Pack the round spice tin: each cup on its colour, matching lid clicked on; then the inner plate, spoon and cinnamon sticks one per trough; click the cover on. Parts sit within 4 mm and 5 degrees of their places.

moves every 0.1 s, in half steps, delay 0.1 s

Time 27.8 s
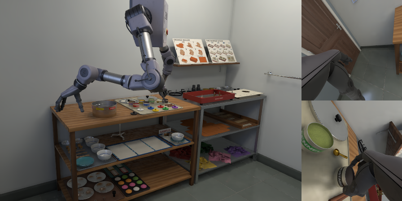C514 R536629813548588504506492600035t514512624i523578625m505544572r489540564l473538557e535528735 L397584558500600500599500485096t515512623i526395624m505394625r484394622l460398603e501542538

R436446459500478500500m500500497r500500497l500500498
R418464446498474499500m500500497r500500497l500500498
R409478441498472499500
R406484442500472500500t503514499m500500497r500501497l500501498
R406486442499474502500
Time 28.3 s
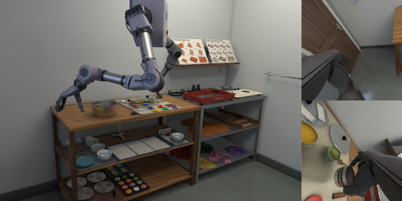C514 R519617802547587514485492599034t514512624i523579626m505544567r489540559l473538554e546516738 L397584558500600500599500485096t515512623i526395624m505394625r484394622l460398603e501542538

R408486443499474502500m500500497l500501498
R408484443500472500500r500501499l500501498
R407486440500472500500
R409486441500474500500t502515498m500501499r500501499l500501499
R406484442500472500500
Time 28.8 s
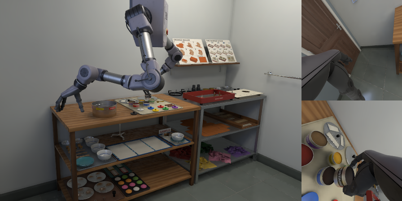C514 R493613787541587525461492592034t515512624i523578626m505544564r488542556l472539551e546523731 L397584558500600500599500485096t515512623i526395624m505394625r484394622l460398603e501542538

R408484443500472500500
R410486444499474502500
R407486440499474502500
R409486441500472500500
R410486444500472500500
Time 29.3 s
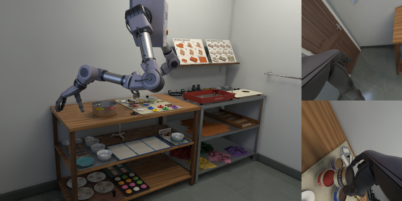C514 R468609771534587535439492579035t515512624i523578626m505545563r488543556l472540551e540535718 L397584558500600500599500485096t515512623i526395624m505394625r484394622l460398603e501542538

R408484443499472502500
R408484443497474501500
R408484443498474499500
R408484443500472500500
R409484441499472502500
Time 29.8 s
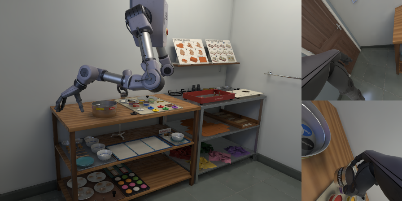C514 R443605755524587542421493561035t515512624i523578626m505545563r488543556l472540551e528547702 L397584558500600500599500485096t515512623i526395624m505394625r484394622l460398603e501542538

R411486442499472502500
R413492446500474500500
R419502452500476500500
R437516462499480502500
R458526474499484502500
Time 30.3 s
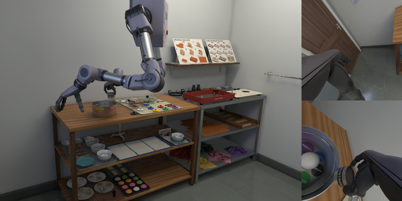C514 R418602740513587547408493539035t515512624i523578626m505545563r488543556l472540551e512553688 L397584558500600500599500485096t515512623i526395624m505394625r484394622l460398603e501542538

R480520486
hold
hold
R502500501
R502504501
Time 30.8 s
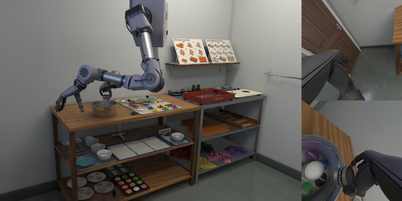C514 R413606737509587548406492533035t515512624i523578626m505545563r488543556l472540551e508553685 L397584558500600500599500485096t515512623i526395624m505394625r484394622l460398603e501542538

R501526503
R501548503499500502500
R499550502
R501542503
R501534503
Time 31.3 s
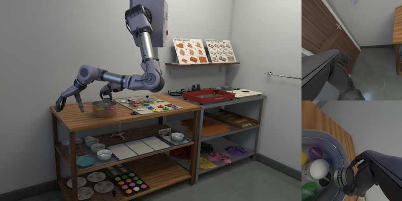C514 R413614737509588547406492533035t515512624i523578626m505545563r488543556l472540551e507554687 L397584558500600500599500485096t515512623i526395624m505394625r484394622l460398603e501542538

R502528504
R501528503
R499532502
R498540499
R500544500t501511499i499489498
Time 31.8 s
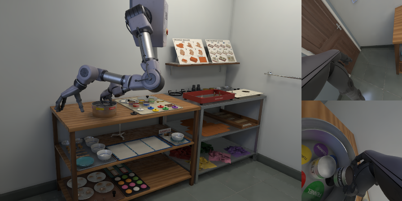C514 R413623738509588547406492533035t515512624i523578626m505545563r488543556l472540551e505554689 L397584558500600500599500485096t515512623i526395624m505394625r484394622l460398603e501542538

R500538500t501504500i500496500
R500522500t500499500i500501500
R500510500
Rt500499500i500501500
hold
